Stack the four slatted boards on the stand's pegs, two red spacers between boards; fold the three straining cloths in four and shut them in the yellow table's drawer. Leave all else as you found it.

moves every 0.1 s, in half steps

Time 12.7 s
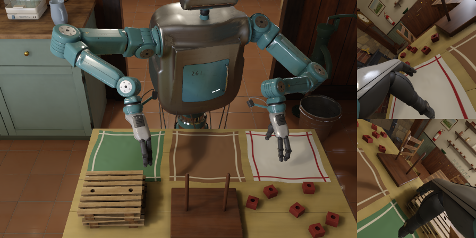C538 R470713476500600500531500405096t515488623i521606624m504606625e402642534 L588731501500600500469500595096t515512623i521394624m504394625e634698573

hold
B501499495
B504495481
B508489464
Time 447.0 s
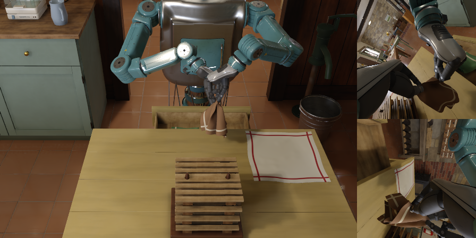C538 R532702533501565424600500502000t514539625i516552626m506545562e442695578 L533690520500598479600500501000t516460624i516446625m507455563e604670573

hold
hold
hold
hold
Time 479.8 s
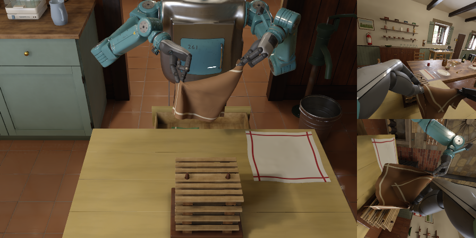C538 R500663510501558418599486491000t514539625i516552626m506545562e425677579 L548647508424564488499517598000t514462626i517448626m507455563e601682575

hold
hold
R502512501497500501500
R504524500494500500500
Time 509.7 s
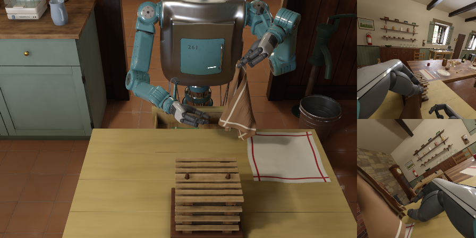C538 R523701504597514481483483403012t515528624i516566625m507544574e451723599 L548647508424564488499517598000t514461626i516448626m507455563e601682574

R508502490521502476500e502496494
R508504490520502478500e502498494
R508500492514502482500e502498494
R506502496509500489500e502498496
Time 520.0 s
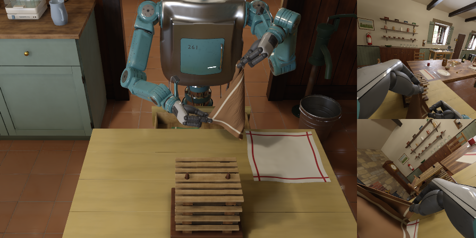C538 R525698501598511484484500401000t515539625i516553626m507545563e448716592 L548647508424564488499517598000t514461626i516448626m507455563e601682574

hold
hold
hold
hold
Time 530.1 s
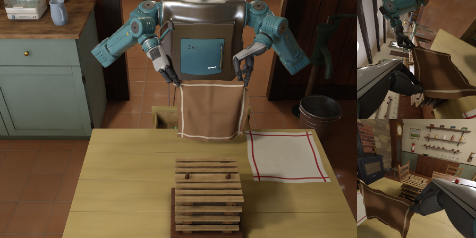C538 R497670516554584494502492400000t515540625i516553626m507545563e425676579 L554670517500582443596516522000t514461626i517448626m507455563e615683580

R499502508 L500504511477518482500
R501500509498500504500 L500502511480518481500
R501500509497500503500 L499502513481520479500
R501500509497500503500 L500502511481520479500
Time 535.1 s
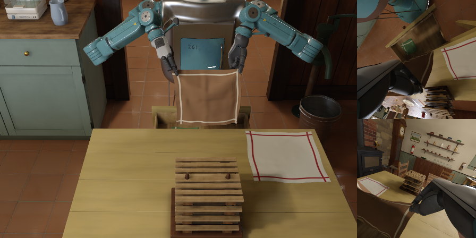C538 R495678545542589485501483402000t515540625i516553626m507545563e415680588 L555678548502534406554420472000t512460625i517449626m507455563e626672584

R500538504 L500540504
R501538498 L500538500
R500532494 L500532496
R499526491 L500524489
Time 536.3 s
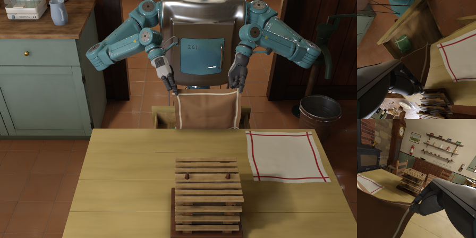C538 R496689531541589482501479402000t515540625i516553626m507545563e416687589 L555690534502536407554421470000t513460625i517449626m507455563e626679585

R502508464495500502500 L502508464502502501500e489514495
R501508466495500502500 L501510466502502501500
R500508468493500501500 L501508466502500501500
R500510468493500501500 L499508465503500499500
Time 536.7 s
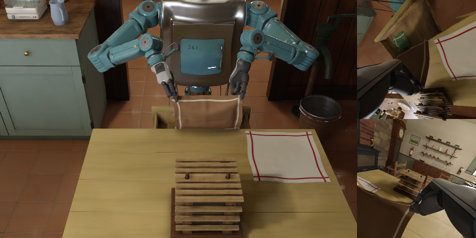C538 R496691523540589478502476403000t515540625i516553626m507545563e418688588 L555692526501538408554422468000t513460625i517449626m507455563e624681584

R500512468493502501500 L499510467504500500500
R501512466492502503500 L500510468
R500512468492500503500 L503510467502500501500
R500510468490500502500 L501510466504500500500
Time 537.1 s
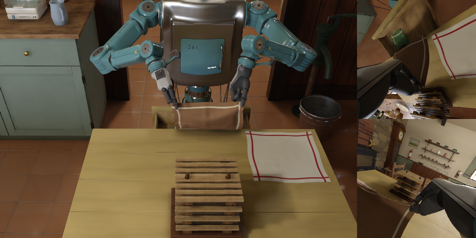C538 R496694515538589473502470404000t515540625i516553626m507545563e420689587 L555694518501541409553423466000t513460625i517449626m507455563e622681583

R500512468491502501500 L499512467504500500500
R502514468493502501500 L500512468504500500500
R502514468492502503500 L500512468
R500514468490502502500 L501512466504500502500
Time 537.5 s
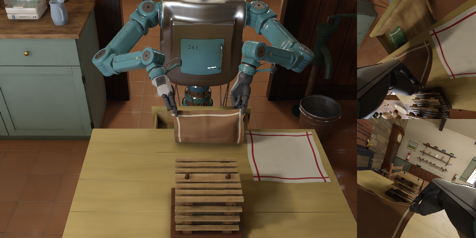C538 R496697507536587467501464407000t515540625i516553626m507545563e422691586 L555697510501544410553424463000t513460625i517449626m507455563e619681581

R499514465490500502500 L500514463504500500500
R500514463492500503500 L501514461504500500500
R502516464492502503500 L502516464
R501518470491502501500 L500518470504500500500
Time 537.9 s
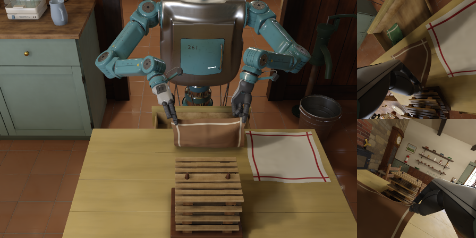C538 R496700500534586462502459409000t515540625i516553626m507545563e426693585 L555700503501547412553425461000t513460625i517449626m507455563e614680579

R499522480490502502500e505510504 L500520478504500500500
R499524491488502504500e501514509 L498522488504500500500
R501528498486502503500 L502528496506500500500
R502532501486502503500 L500530500506500500500
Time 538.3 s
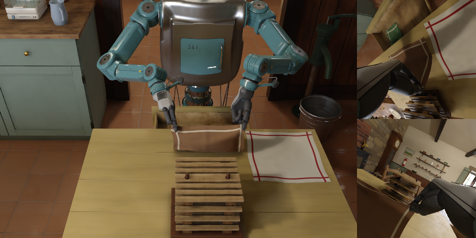C538 R496706497532583453501450413000t515540625i516553626m507545563e426697586 L555706500501551414553427457000t513460625i517449626m507455563e612681578

R501528503490502502500 L500524500506500500500
R501518503492502503500 L500518500
R502508501 L500510500
R500504500
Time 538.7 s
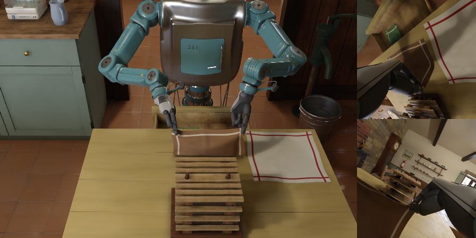C538 R496709497530581449501446416000t515540625i516553626m507545563e427701589 L555710500501553415554428456000t513460625i517449626m507455563e611683578

hold
hold
hold
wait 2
R501502507498500499500 L500502504506500500500
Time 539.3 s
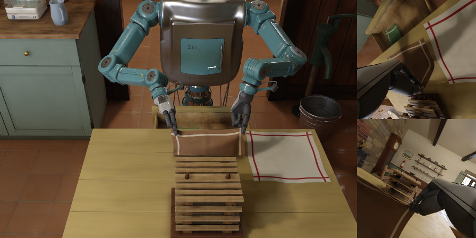C538 R496709497530581449501446416000t515540625i516553626m507545563e427701589 L555710500501553415554428455000t513460625i517449626m507455563e611683578

R503508514494500500500 L501506509511500500500
R502514520493500501500 L501510513511500500500
R502516527493500501500 L504512517511500500500
R503516529493502501500 L504514521509500499500
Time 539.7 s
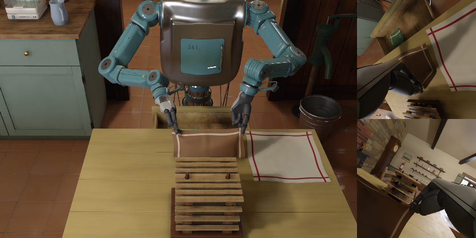C538 R497712502529578445502442419000t515540625i516553626m507545563e426704592 L556712503501560420554432450000t513460625i517449626m507455563e611683578

R502516531 L503514525
R500514530 L500514526
R501514529497500501500e489508517 L500512526502500501500
R503516529 L503514525
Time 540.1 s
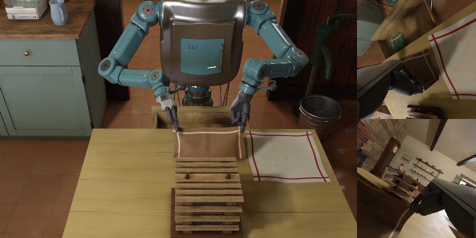C538 R497715509528577443501440420000t515540625i516553626m507545563e424708597 L556715509501561421554433449000t513460625i517449626m507455563e614685580

R503518529497500501500 L503516525504500500500
R501518529496502500500 L502516522
R502520527493502501500 L502518522504500500500
R502522527 L502520522504500500500
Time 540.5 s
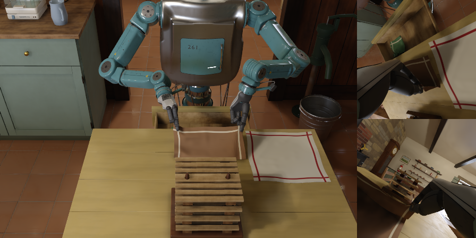C538 R497719515527575440501437422000t515540625i516553626m507545563e423712602 L556719514501563423553434447000t513460625i517449626m507455563e616687582

R503522525496500500500 L502520522504500500500
R501522524 L502522520
R503524523 L501524518
R502526520499500502500 L501524518
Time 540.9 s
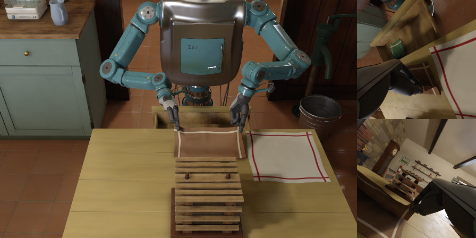C538 R498724520527574438501436423000t515540625i516553626m507545563e423715607 L557724519501565424553435446000t513460625i517449626m507455563e618690584

R502526520 L501526518
R501526520 L502526516
R501528518e498508516 L500528515
R499530517e498508516 L500528515
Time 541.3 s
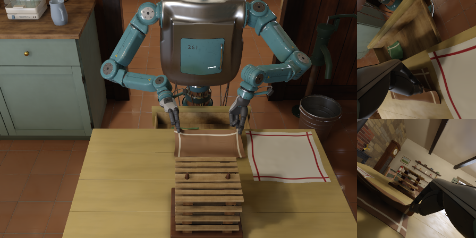C538 R498729523527574438502436424000t515540625i516553626m507545563e423718611 L557729522501565424553435446000t513460625i517449626m507455563e620693587

R500530515e499510517 L500528515
R500530515 L500528515
R499526513 L499528513
R501520509 L499522508
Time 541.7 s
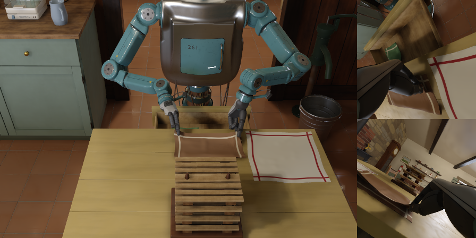C538 R498736527527574438502436423000t515540625i516553626m507545563e423720615 L557736525501564424553435446000t513460625i517449626m507455563e621696589

R500516504 L500514506
hold
hold
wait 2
R499500502 L500502500
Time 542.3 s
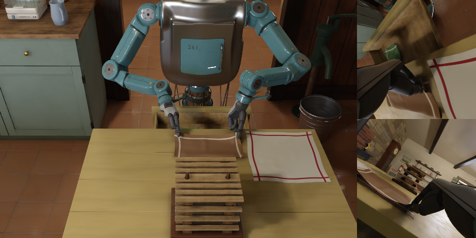C538 R498738527527574438501436423000t515540625i516553626m507545563e423721616 L557737526501565424553435446000t513460625i517449626m507455563e622697590

R500500504 L501502503
R500502504 L500502504
R500502506 L500500506
R500502506 L500502506
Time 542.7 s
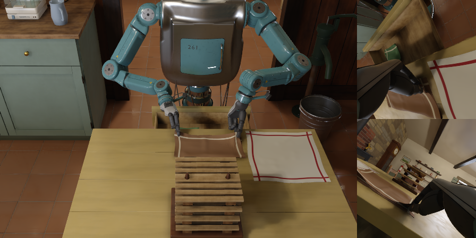C538 R498738528527574438501436423000t515540625i516553626m507545563e423721617 L557737527501565424553435446000t513460625i517449626m507455563e622697591

R500502506 L500502506
L500500504
R499500502 L501500503
R499500502
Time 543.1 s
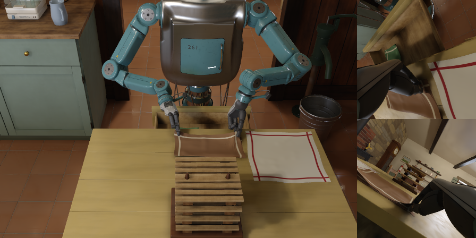C538 R498738529527574438501436423000t515540625i516553626m507545563e423721618 L557738528501565424553435446000t513460625i517449626m507455563e623698591

hold
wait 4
R500498500t501518493i503482493m500500501 Lt504481493i503516493m500500501
Rt501508497i502492497m500499506 L499498502t503491496i501506497m500501505
R500498500t500499499i498502499m500499509 Lt503501499i500496500m500502510
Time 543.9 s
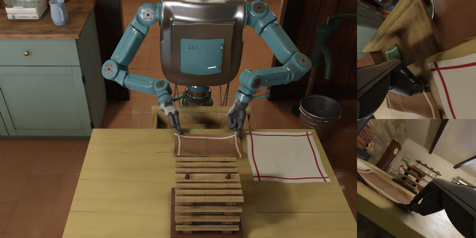C538 R498738529527574438501436423000t515541624i520553626m507544566e423721618 L557737528501565424553435446000t513461625i517448625m507456566e623698591

Rt500496500i496505500m499501507 Lt502503499i499494500
Rt502495500i497504499m499500506 Lt503503500m499500506
Rm500500504 Li499496500
Rt500499500m500500502 Li500499500m500500502
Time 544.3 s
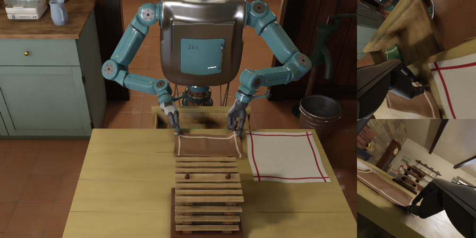C538 R498738529527574438501436423000t515536624i516557625m506544574e423721618 L557737528501565424553435446000t515463624i516443625m506456573e623698591

Rt500499500i500502500m500500501 Lt500501500i500499500m500500501
Rt500499500 Lt500502500i500498500
R500498500t500498500i500502500 L500498500i500499500
R499498502t500497500i500503500 Lt500504500i500497500
R499498502t500498500 L499496502t500501500i500499500
R501498503t500496500i499504500 Lt500504500i499495500
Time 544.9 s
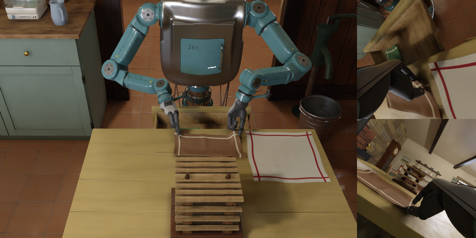C538 R498737530527574438501436423003t515534624i516559625m506544575e423721618 L557737528501565424553435446003t515466624i516441625m506456575e623697591

R501496503t500498500i499502500 L501496503t500501500i499498500
R500496504t500495500i499505500 L500496504t500506500i499494500
R500496506t500499500i500502500 L500496506t500501500i500499500
R501496509t500494500i500506500 L501498509t500506500i500494500
